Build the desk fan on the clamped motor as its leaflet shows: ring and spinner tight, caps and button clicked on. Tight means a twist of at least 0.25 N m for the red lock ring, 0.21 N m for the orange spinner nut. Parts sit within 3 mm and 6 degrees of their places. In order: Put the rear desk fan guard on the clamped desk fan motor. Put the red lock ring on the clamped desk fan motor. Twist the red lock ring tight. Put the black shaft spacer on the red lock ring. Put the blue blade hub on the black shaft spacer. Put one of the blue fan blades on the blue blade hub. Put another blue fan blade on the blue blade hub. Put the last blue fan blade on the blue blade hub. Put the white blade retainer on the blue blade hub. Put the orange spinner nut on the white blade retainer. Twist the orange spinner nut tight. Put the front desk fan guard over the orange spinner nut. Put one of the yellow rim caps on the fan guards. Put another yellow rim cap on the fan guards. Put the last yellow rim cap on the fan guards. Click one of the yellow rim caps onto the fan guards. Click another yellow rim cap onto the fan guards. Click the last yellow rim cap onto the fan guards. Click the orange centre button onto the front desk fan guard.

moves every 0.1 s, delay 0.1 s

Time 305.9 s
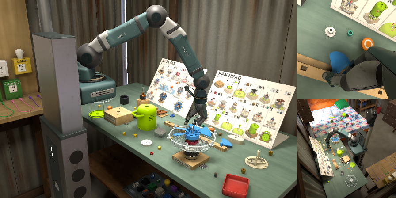C519 R551641548443580480575560527000t551536620i520541616m505540564e507511548

R496505505
R498507503
R500507501
R500506500
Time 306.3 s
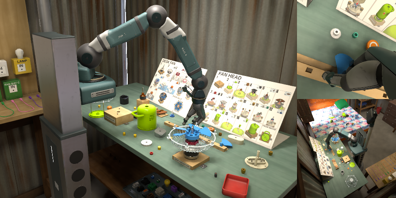C519 R550644550444580479575560528000t551536620i520541616m505540564e508513549

R500504500
hold
hold
R499498500i500503501
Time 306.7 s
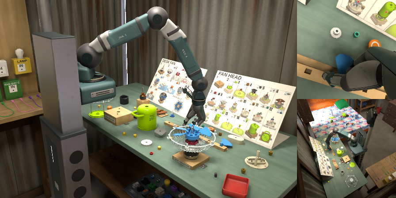C519 R550645550444580479575560528000t551536620i520540615m505540564e508513549

R500495500i500504502
R502492497i500502501
R504491494500501500500i500499500
R505492494500502500500
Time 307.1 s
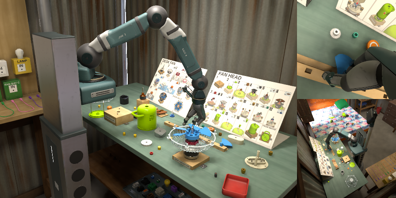C519 R550643549444580479575560528000t551536620i520543617m505540564e507512548

R505494495
R503496497
hold
hold
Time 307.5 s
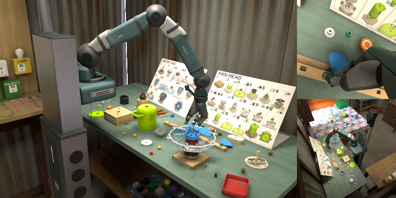C519 R552640548443580480575560527000t551536620i520542616m505540564e507511547

hold
R500503500
R499507500500501500500
R499510500
R499512500
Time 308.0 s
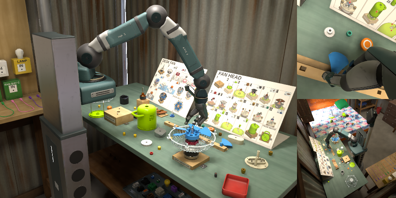C519 R552642548443580481576560526000t551536620i520542616m505540564e508513547

R499511500
R500509500
R500506500
R500503500
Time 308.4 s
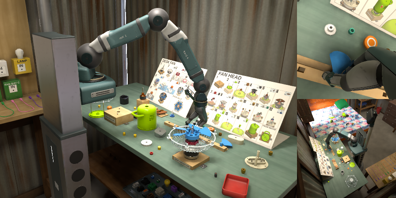C519 R552647548443580481575560526000t551536620i520542616m505540564e510516547

R500501500
hold
hold
R499500501t500498500
R499500502
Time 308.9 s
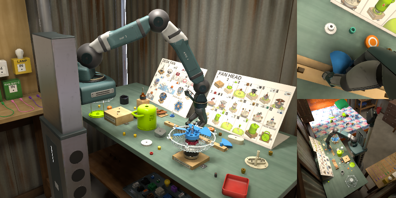C519 R552647548443580481576560526000t551536620i520542616m505540564e510516547

hold
Ri500499499
hold
Rt500501500
Rt496499501
Rt496498502
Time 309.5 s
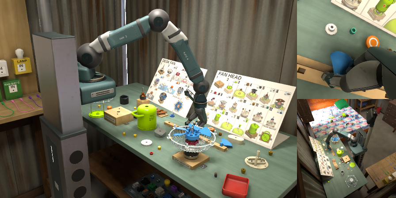C519 R552647548443580481576560526000t551535621i520541616m505540564e510516547

Rt496500501
Rt496501501
Rt496501501
Rt496500501
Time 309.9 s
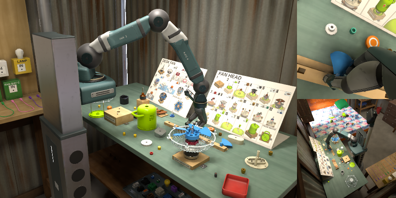C519 R552647548443580481576560526000t545534622i520541616m505540564e510516547

Rt496500501
hold
Rt496502501
Rt496503500
Rt496504500
hold
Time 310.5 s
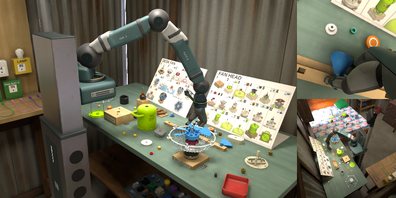C519 R551647548443580481576560526000t543534623i520541616m505540564e510516547

Rt497502500
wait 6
R500498500
R500495500
R500492500
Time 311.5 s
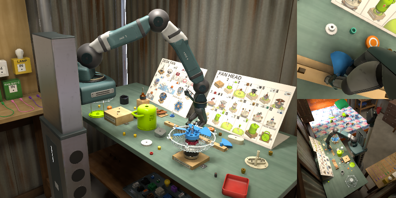C519 R552647548443580480576560526000t543534623i520542616m505540564e509515547

R499490500
R499487499
R500483499
R500481500
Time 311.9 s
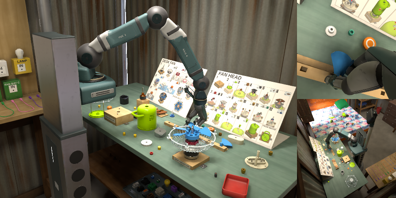C519 R551642548443580480576560526000t543535623i520542616m505540564e507511547

R500485500
R500491500
hold
hold
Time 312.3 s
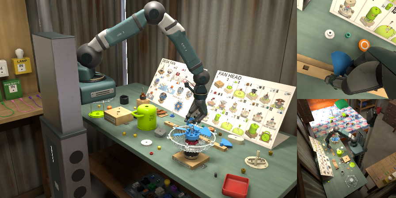C519 R551636548443580480576560526000t543535623i520542616m505540564e505508547

R500500500
hold
R500499500
R500495498500502500500
R501488495500505500500
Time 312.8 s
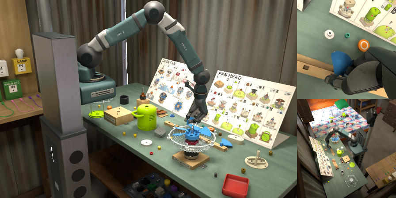C519 R551635547443580481576560525000t543535623i520542616m505540564e505507547

R502474487500513500500
R503460477500520500500
R503453467500526500500
R502453458500530501500
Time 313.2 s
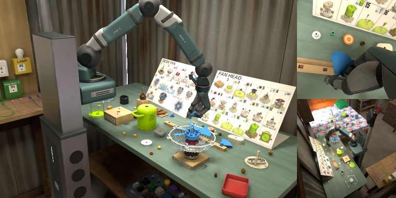C519 R552620539440580498580560503000t543535623i520542616m505540564e498498541

R501458451500532501500
R500463446500534501500
R498471443500534500500
R495480440500535500500
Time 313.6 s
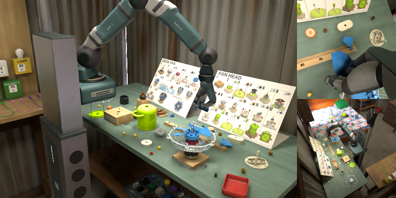C519 R552604517447580527571560464000t543535623i520542616m505540564e490492531

R491493439500534500500
R488505440500533500500
R487515448500530500500
R487520456500526500500
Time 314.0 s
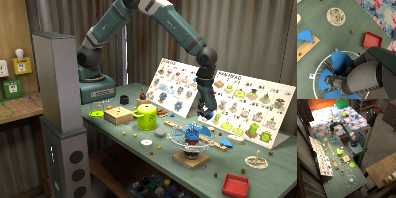C519 R548604492466580550545560434000t543535623i520542616m505540564e486494518

R489521469500520500500
R493519481500514500500
R496513491500508500500
R498507496
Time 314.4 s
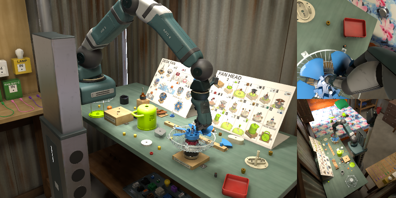C519 R545612483478580557528561426000t543535623i520542616m505540564e487498512

hold
hold
hold
R500503502
R499506503
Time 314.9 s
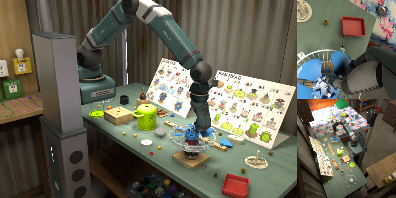C519 R545613483478580556528560425000t543535623i520542616m505540564e487498512

R498509504
R497510504
R498507502
R499505500
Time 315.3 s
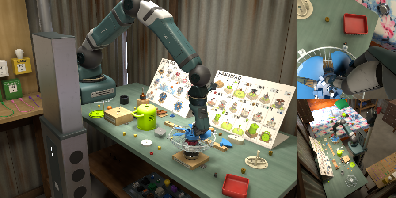C519 R544616484478580556528560425000t543535623i520542616m505540564e488499512

R500503500
R500502500
R500502500
hold
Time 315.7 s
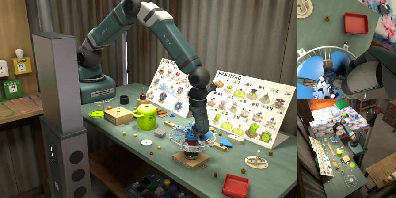C519 R544618484478580556528560425000t543535623i520542616m505540564e488500511

hold
hold
R500500501
R500501501
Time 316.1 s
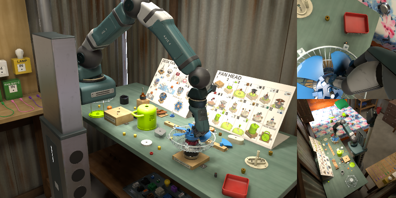C519 R544618484478580556528560425000t543535623i520542616m505540564e488500511

R499501501
R499502501
hold
hold
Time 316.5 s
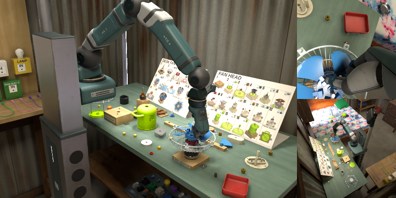C519 R544618484479580556528560425000t543534623i520542616m505540564e488500511

hold
Rt501502500
hold
hold
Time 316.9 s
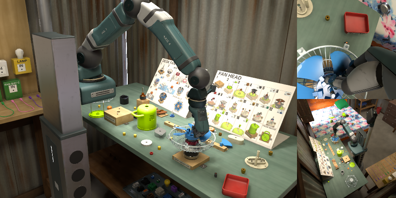C519 R544618484479580556528560425000t544534623i520542616m505540564e488500511

Rt501502499
hold
Rt501502499i500501500
Rt502501499i500499500
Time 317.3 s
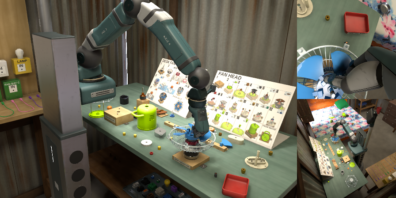C519 R544618484478580556528560425000t545534622i520541615m505540564e488500511

Ri500499500
Rt502501499i500499500
hold
Ri500501500
Rt501501500
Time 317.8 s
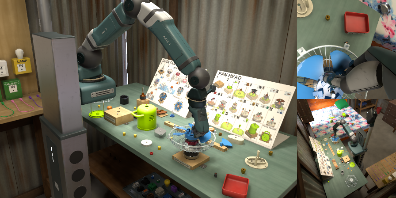C519 R544618484478580556528560425000t548534622i520541616m505540564e488500511

hold
Rt511502496
hold
Rt510502496
Rt503501499
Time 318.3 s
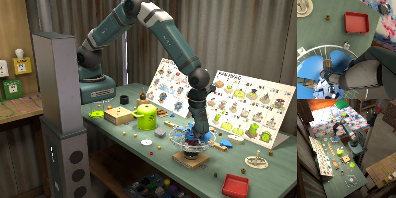C519 R544619485478580556528560425000t559536618i520541616m505540564e488500511

Rt498500501
hold
Rt497500501
hold
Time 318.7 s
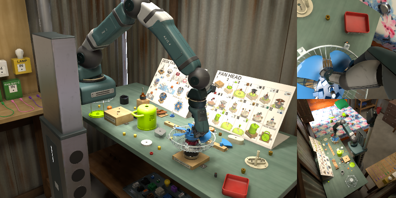C519 R544618485478580556528560425000t556536619i520541616m505540564e488500511

Rt499500500
R499499499
R499497499
R500494500
R501493502
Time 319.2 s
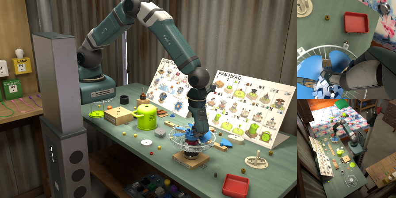C519 R543617484478580556528560425000t556536619i520541616m505540564e488499512

R503493503
R505497504500499500500
R506501505500498500500
R504505504
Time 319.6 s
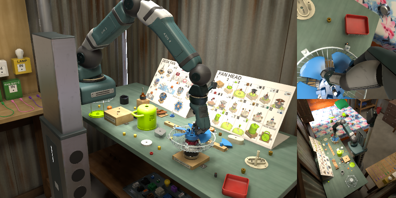C519 R545616486478580556529560426000t556536619i520541616m505540564e488499513

R501506502
R500506500
R500504500
R500502500
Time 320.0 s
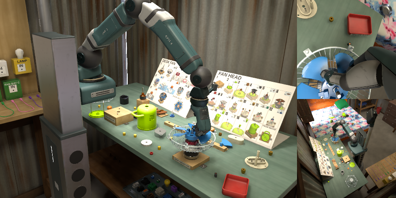C519 R546618486477580556529560426000t556536619i520541615m505540564e489500512

hold
hold
R500498500
R502494501500499500500
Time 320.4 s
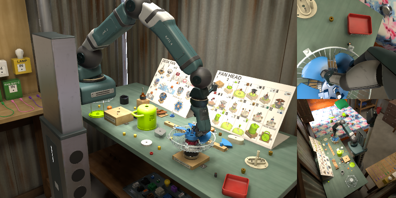C519 R546618486477580556529560426000t556536619i520541615m505540564e489500512

R507488503500495500500
R514485506500488500500
R529490514500475500500
R543497522500463500500
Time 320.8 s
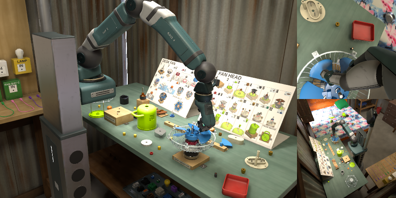C519 R552613489467580550544560434000t556536619i520541615m505540564e492501515

R551507529500456500500
R552517532500453500500
R547526534500453500500
R541533533500454499500
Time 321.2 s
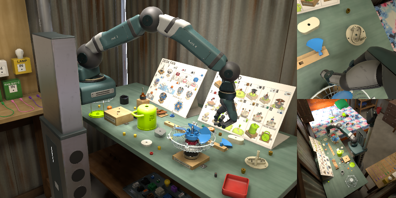C519 R573619501442579518576561477000t556536619i520541615m505540564e506519522

R531536527500460499500
R520536520500466499500
R512531512500474499500
R506524507500483499500
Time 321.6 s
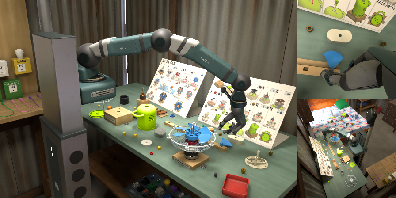C519 R583634509441580486577561519000t556536619i520541615m505540564e514537527

R503514504500490499500
R501507502500495500500
R500503500500498500500
hold
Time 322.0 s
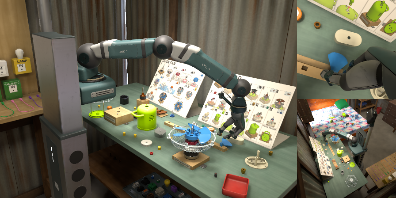C519 R584638510443580480575560527000t556536619i520541615m505540564e515541528

hold
hold
R500503500
R499508500
R499514500500501500500
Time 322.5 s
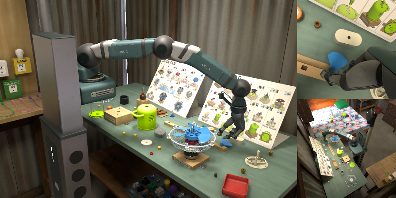C519 R584639510443580480575560526000t556536619i520541615m505540564e515542528

R499517500
R499516500
R499511500
R499507500
